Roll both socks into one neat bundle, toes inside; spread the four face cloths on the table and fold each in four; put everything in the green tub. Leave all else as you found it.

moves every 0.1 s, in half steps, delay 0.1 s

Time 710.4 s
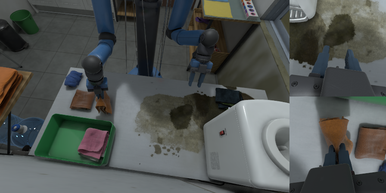C563 R444667332491598485403488481010e450640415 L570651340492585447401500516036e552642436

R490472492495468515500
R490472492493468516500
R488472492493468516500
R489472494495470515500
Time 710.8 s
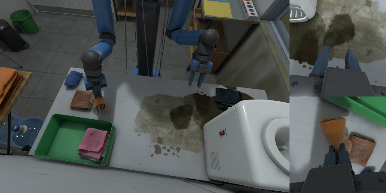C563 R441660330484596476414475456010e450640415 L570651340492585447401500516036e552642436

R489470494495470515500
R488470492495468515500
R488472490493468516500
R486472489493468516500
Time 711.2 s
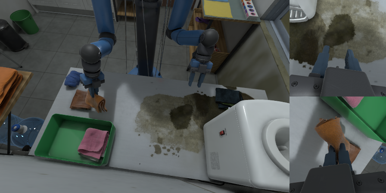C563 R439655328480593469427465441010e450640415 L570651340492585447401500516036e552642436

R481472487493468516500
R476470484493468514500
R472470481494466509500
R467470480493466507500
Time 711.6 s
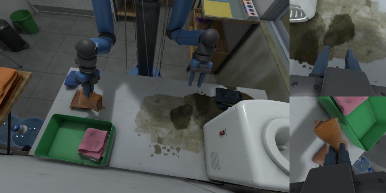C563 R433648325481589458450454426010e449640415 L570651340492585447401500516036e552642436

R465470476492466510500
R465470476492466510500
R465472476493466507500
R463476469495468507500
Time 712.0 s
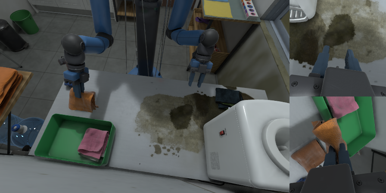C563 R426642320486586450471448420010e446639413 L570651340492585447401500516036e552642436

R460480461495474507500
R458486453499484504500
R457492447502494502500
R458496443504498501500
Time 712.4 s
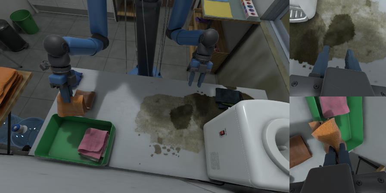C563 R417638311491585447486447417010e441636406 L570651340492585447401500516036e552642436

R460496443504500499500
R462496442504500499500
R460498443504500499500
R460498443504500501500
